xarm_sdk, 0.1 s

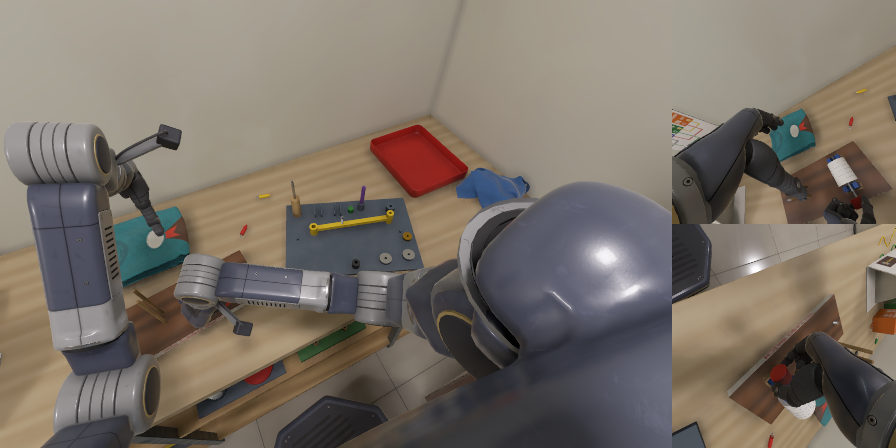R 466 14 78, 43 -44 -79, -3 87 -50, 13, tips 14 28 124, 15 67 125, 7 45 63, -10 43 56, -22 42 51. L 571 35 324, 0 0 -100, -100 0 0, 96, tips 15 12 123, 21 -106 124, 4 -106 125, -13 -107 122, -28 -104 102. Base. Camera 95 -42 739, 49 -34 -80, -57 -82 0
right.set_servo_cartesian([465.5, 14.2, 78.3, -147.8, 21.3, -165.2])
right.set_gripper_position(116)
right.move_thumb(14.0, 27.5, 124.2)
right.move_index(15.0, 66.6, 124.8)
right.move_middle(6.6, 44.7, 62.6)
right.move_ring(-9.8, 42.6, 55.6)
right.move_little(-22.0, 41.9, 50.5)
left.set_servo_cartesian([571.3, 34.7, 323.6, 179.9, 0.1, -90.0])
left.set_gripper_position(850)
left.move_thumb(15.0, 12.0, 123.1)
left.move_index(21.1, -105.7, 124.2)
left.move_middle(4.0, -106.2, 125.3)
left.move_ring(-12.6, -106.9, 121.5)
left.move_little(-28.2, -104.4, 102.2)
base.move(0.0, 0.0, 0.0)

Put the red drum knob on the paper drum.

right.set_servo_cartesian([466.6, 14.2, 76.7, -147.8, 21.3, -165.2])
right.set_gripper_position(0)
right.move_thumb(15.3, 47.3, 118.4)
right.move_index(18.2, 48.6, 119.5)
right.move_middle(6.6, 44.2, 63.0)
right.move_ring(-10.2, 42.1, 56.1)
right.move_little(-21.4, 41.0, 51.2)
base.move(0.1, -0.1, 0.0)
